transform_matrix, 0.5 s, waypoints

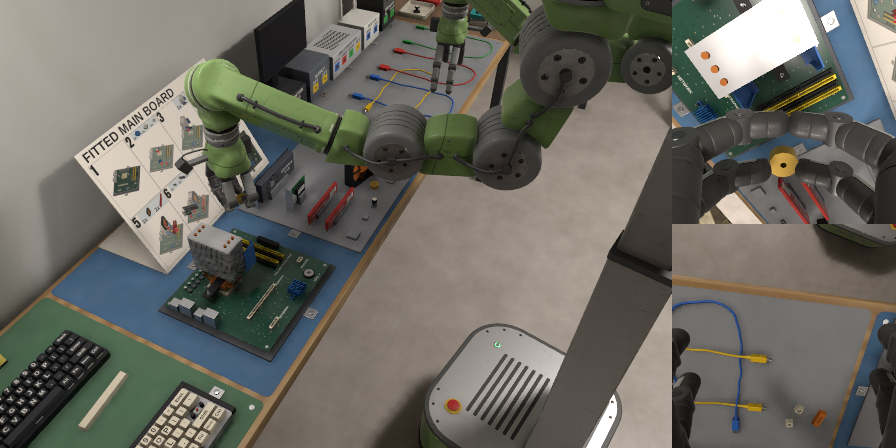R 479 -236 184, 0 0 -100, -34 94 0, 126, tips 18 -74 147, 18 74 147, -18 74 147, -18 -74 147. L 546 431 185, 1 0 -100, 95 -32 1, 0, tips 18 9 130, 18 -4 130, -18 -16 130, -18 16 131. Base. Camera -147 958 930, 46 -56 -69, -78 -63 -2
right matrix: -0.939 -0.344 -0.001 0.479 -0.344 0.939 -0.002 -0.236 0.002 -0.002 -1.000 0.184; gripper: 0.126; thumb: 0.018 -0.074 0.147; index: 0.018 0.074 0.147; middle: -0.018 0.074 0.147; ring: -0.018 -0.074 0.147
left matrix: 0.324 0.946 0.015 0.546 0.946 -0.324 0.000 0.431 0.005 0.014 -1.000 0.185; gripper: 0.000; thumb: 0.018 0.009 0.130; index: 0.018 -0.004 0.130; middle: -0.018 -0.016 0.130; ring: -0.018 0.016 0.131
base: 0.000 0.000 0.000

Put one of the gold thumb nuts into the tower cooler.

right matrix: -0.939 -0.344 -0.002 0.479 -0.344 0.939 -0.002 -0.237 0.003 -0.001 -1.000 0.184
left matrix: 0.007 1.000 0.015 0.530 1.000 -0.007 0.011 0.546 0.011 0.015 -1.000 0.175; thumb: 0.018 0.007 0.129; index: 0.018 -0.002 0.128; middle: -0.018 -0.013 0.129; ring: -0.018 0.013 0.129
